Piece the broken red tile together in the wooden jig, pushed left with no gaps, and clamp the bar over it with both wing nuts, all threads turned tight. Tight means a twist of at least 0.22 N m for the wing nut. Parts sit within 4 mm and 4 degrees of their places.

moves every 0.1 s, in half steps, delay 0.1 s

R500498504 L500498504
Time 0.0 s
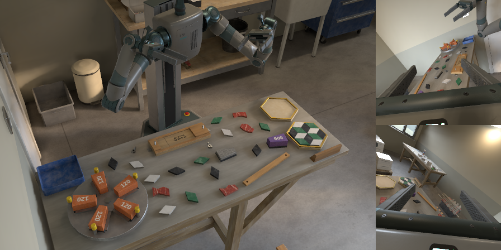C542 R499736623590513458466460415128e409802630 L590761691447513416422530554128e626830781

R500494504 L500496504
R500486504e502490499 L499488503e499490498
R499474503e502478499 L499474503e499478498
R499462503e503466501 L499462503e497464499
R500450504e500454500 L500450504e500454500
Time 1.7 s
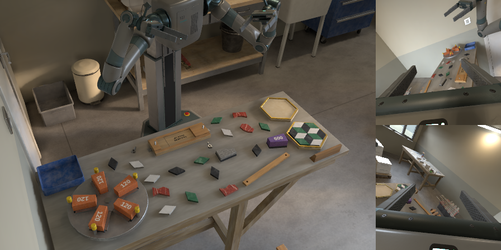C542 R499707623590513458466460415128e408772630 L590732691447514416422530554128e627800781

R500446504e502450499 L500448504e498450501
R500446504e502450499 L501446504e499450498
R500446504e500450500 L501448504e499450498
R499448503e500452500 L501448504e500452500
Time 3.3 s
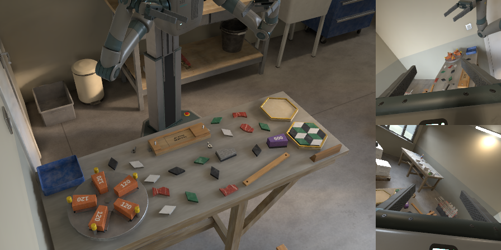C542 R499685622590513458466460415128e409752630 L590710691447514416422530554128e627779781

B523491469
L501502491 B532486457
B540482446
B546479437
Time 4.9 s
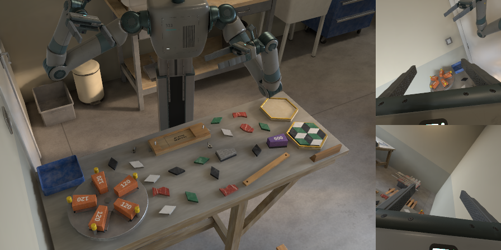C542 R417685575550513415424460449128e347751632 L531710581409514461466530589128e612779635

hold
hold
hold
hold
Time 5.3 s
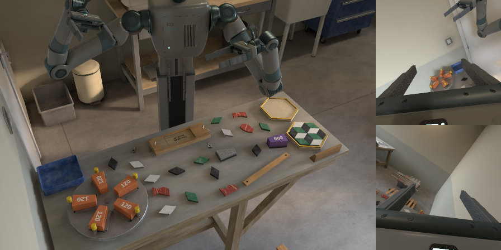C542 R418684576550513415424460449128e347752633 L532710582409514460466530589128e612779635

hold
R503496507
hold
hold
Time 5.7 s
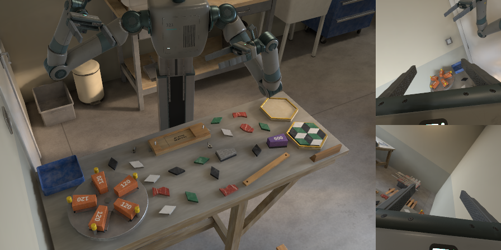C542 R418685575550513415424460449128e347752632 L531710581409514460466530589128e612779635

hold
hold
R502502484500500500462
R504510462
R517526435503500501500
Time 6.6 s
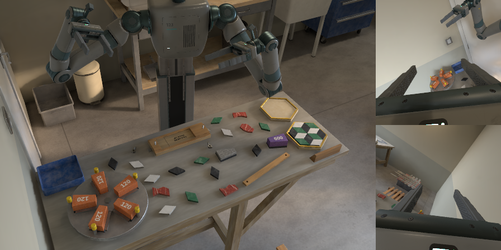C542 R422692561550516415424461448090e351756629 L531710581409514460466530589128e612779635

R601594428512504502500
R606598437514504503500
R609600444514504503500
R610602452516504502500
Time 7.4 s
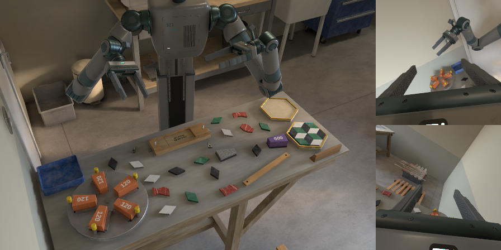C542 R458727538545532417422468446090e377771610 L531710581409514460466530589128e612779635

R614602468520504501500
R616602472520504501500
R615604474520504501500
R615604474520506501500
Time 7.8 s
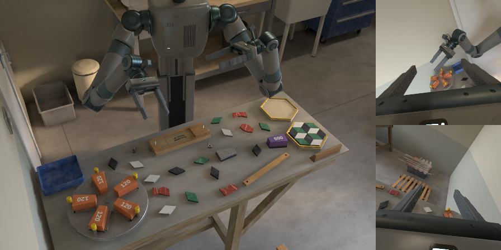C542 R476743532543541420421473444090e396780604 L532710581409514460466530589128e612779635

R615604474520506501500
R617602475519504499500
R615602476519504499500
R615602476519504499500
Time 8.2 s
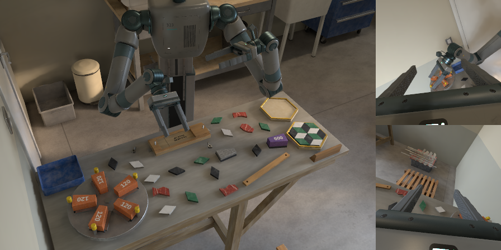C542 R496762527540551424420480444090e415787602 L532710581409514460466530589128e612779635

R616602478518504497500e589512497
R616602478518504497500e572494487
R613602477516504498500e562478478
R611602476516504496500e561472474
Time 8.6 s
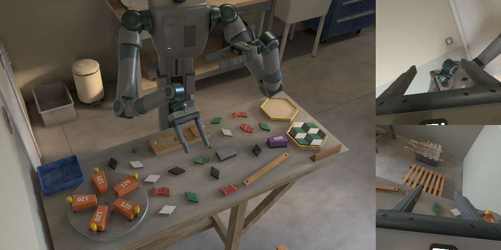C542 R520783522538560430418488444090e431789602 L532710581409514460466530589128e612779635

R612604477516504496500e569474479
R608608479516504496500e577480487
R600612482514502497500e581484494
R587614485511502496500e574490501
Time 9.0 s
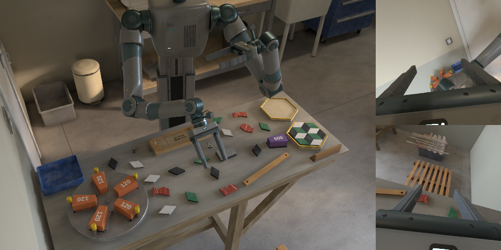C542 R540802518537566435416494446090e444785598 L532710581409514460466530589128e612779635

R568612493509502496500e564494505
R542590496507502497500e544498508
R520564501e526502507
R505534502503500497500e512502504
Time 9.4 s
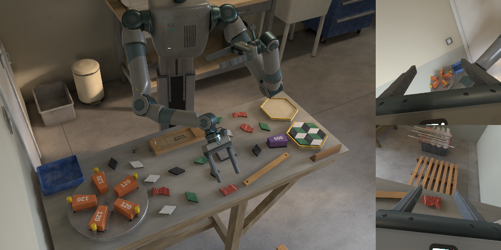C542 R554822516537570439416498446090e455784599 L532710581409513460466530589128e612779635

Re504500500
hold
hold
R498498501
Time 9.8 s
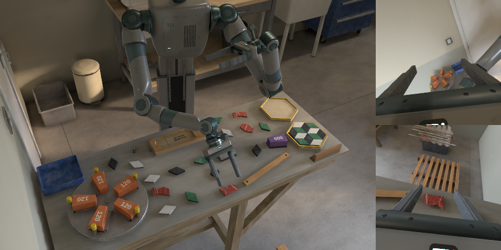C542 R555826516538570440416500447090e456785600 L532710581409513460466530589128e612779635

R498500501
R500512504e506498498
R503530507500502500500e506496498
R506556510e509494496
R508574510500504500500e513490495
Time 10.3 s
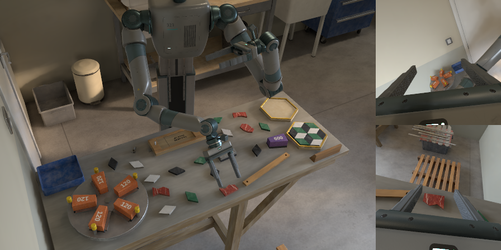C542 R556829517538570440415500447090e456785600 L532710581409513460466530589128e612779635

R507572508e516492498
R503556503e517494500
R501534502e513496501
hold
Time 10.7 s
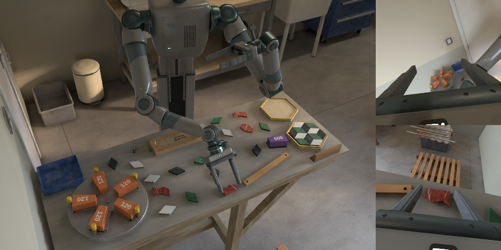C542 R557841518536570439414500448090e458784600 L532710581409513460466530589128e612779635

R499504503
hold
hold
R499496503500500500475
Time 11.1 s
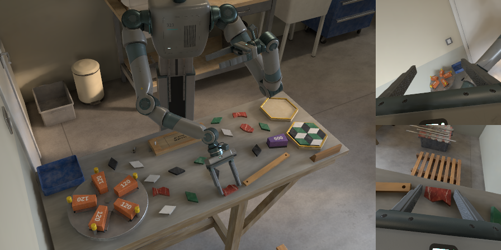C542 R557843518537570439414500448090e459784600 L532710581409513460466530589128e612779635

hold
hold
hold
R497498503
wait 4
R494496502
hold
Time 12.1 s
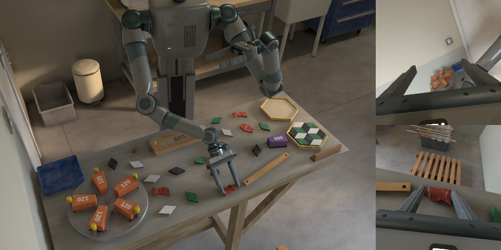C542 R558843518537571439414500448075e459784600 L532710581409513460466530589128e612779635

hold
hold
R498478505500498500500
R494456511500496500500
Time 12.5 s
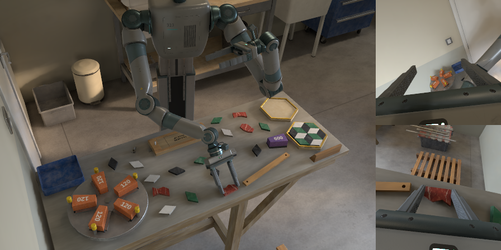C542 R557843518537571439414500448075e458784600 L532710581409513460466530589128e612779635

R482428535499484498500
R467412563499468498500
R449416600500450500500
R436434626500438500500e341474479
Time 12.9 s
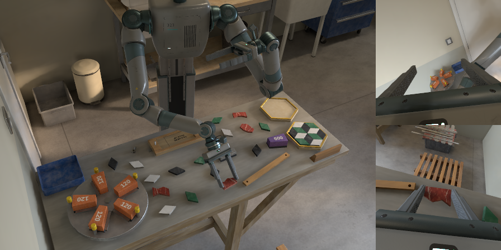C542 R555834523542570442419500441075e449783597 L532710581409513460466530589128e612779635

R427460647502430499500e333466486
R424480657502424499500e338456493
R422492662503420501500e350444497
R418496663503418501500e366432497
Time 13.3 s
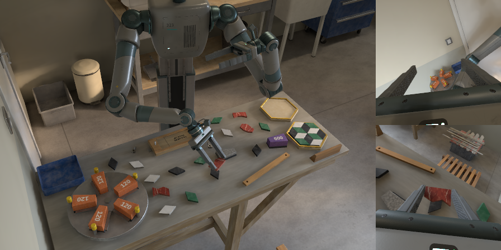C542 R543825546560570462448499415075e420778594 L532710581409513460466530589128e612779635

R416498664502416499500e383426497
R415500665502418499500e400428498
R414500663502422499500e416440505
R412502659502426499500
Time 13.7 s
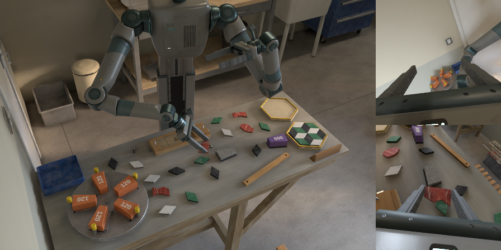C542 R529825574571571495494499400075e398767594 L532710581409513460466530589128e612779635

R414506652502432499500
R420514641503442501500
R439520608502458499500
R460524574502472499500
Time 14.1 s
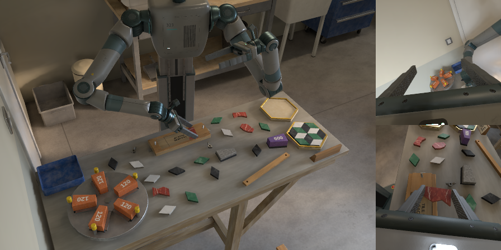C542 R514826600567571524534499406075e386761597 L532710581409513460466530589128e612779635

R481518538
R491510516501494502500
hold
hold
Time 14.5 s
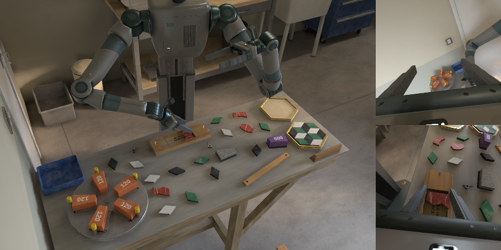C542 R508829609564570532545500411065e384763600 L532710581409514460466530589128e612779635

hold
R499498503500500500535
hold
hold
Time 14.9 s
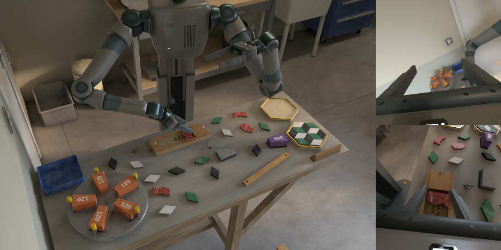C542 R508830609563570532545500411080e384763600 L532710581409514460466530589128e612779635

R501498502
R501504502
R500522500
R500538500
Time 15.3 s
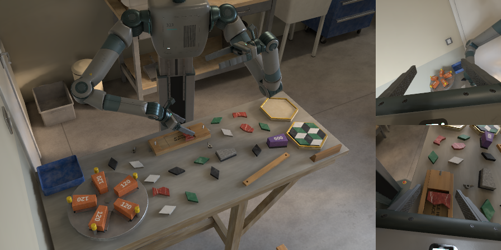C542 R508830609563570532545500411100e384763600 L532710581409514460466530589128e612779635

R501546502
R499542503
R499528503
R499514503
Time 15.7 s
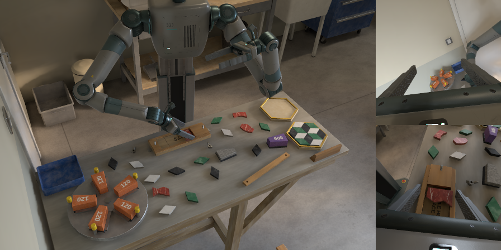C542 R508838609563570533545500411100e385767601 L532710581409514460466530589128e612779635

R501504502
hold
R501498502500502500477
hold
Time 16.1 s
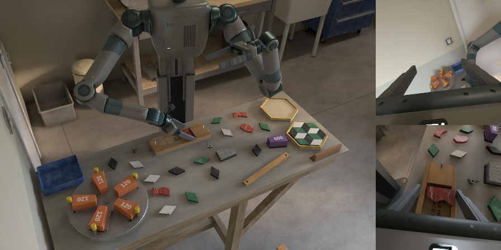C542 R508839609563570532545500411100e385768602 L532710581409514460466530589128e612779635

hold
R499500503
R501500502498498501488
hold
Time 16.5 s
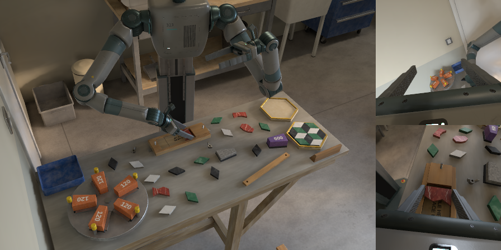C542 R508839608564570532545500410075e385768602 L532710581409514460466530589128e612779635

hold
R499500503500500500500
hold
hold
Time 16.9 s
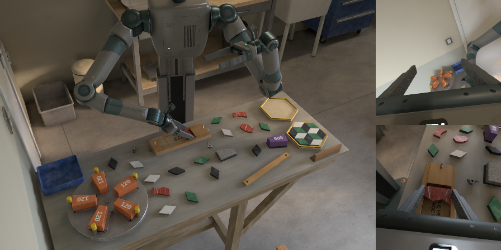C542 R508839609563570532545500411075e385768601 L532710581409514460466530589128e612779635

R504500505
R507500506
R510500509
R512500508
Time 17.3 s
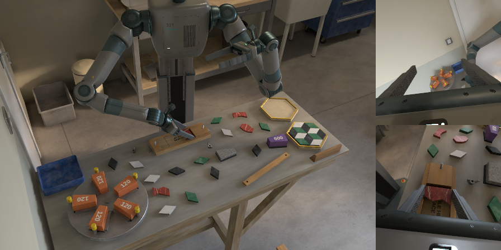C542 R509839609563570532545500411075e386768601 L531710581409514460466530589128e612779635

R513500510
R512500508
R509500507
hold
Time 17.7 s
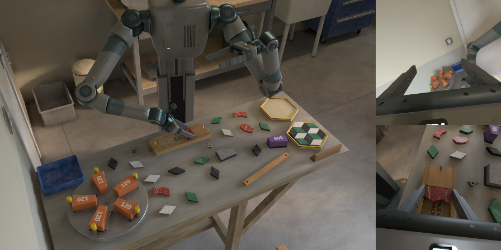C542 R510839610563571532545500411075e387768601 L532710581409514460466530589128e612779635

hold
hold
hold
R501498502
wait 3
R501498502500500500513
hold
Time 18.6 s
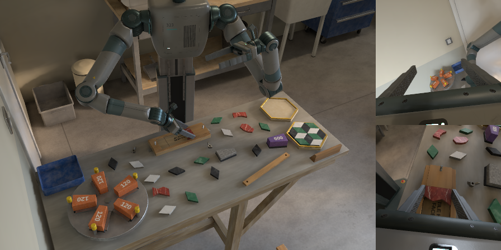C542 R511839610563571532545500411075e387769601 L532710581409514460466530589128e612779635

hold
hold
R499492503 L497504499500498500462
R496478501 L490516491501494497500
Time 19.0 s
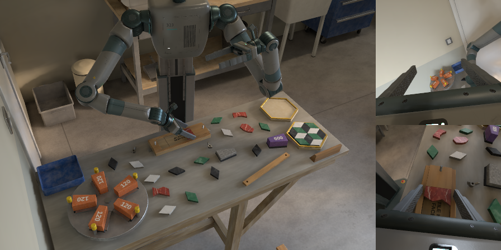C542 R511839610563571532545500411088e387769601 L532710581409514460466530589128e612779635

R485456495500504500500 L480536478504486494500
R458430482498514501500 L463564456509474490500
R426416465498524501460 L450590438514460486500e461532500
R396418449498534501460 L441610427519448484500e441538491
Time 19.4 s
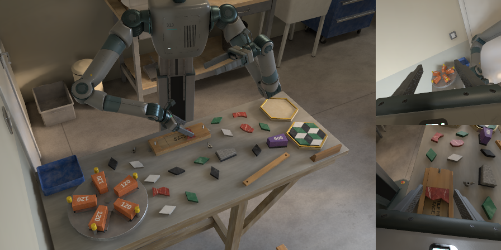C542 R508833608564571530542500409088e383765601 L529716577413517454460529587090e611781636

R375430440500540500460 L441620420523438482500e418538478
R364446433501546502484 L442624418528430485500e395536468
R360456428501548502500 L445624416533424487500e371534461
R359462427501552502500 L447624420535422491500e361522458
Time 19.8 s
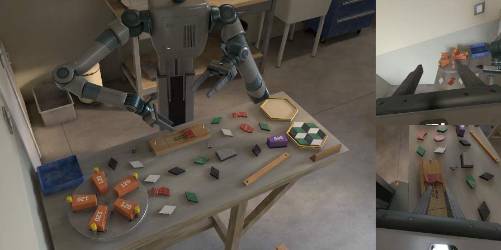C542 R485819596569572511517500401036e363752612 L517740561439535429431522569090e598788633

R366466433499550503500 L452616428534424493500e387500454
R383470443499544503500 L458598443529436497500e456454444
R404474452499538503500 L467582455524446501500e517408429
R416478456501536502500 L475576458522452502500e530386424
